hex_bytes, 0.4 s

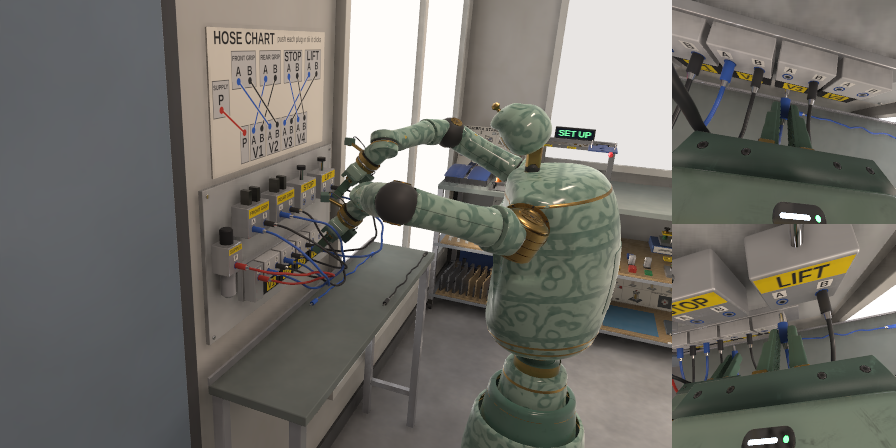R 20 438 1559, -58 77 26, 41 0 91, 12. L -30 555 1421, -59 77 26, 41 0 91, 12. Base. Camera 773, 1 32 95, 100 -3 0

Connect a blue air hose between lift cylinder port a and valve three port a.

800800800800800800FFB7E67FF8E9800800800FF1800800800
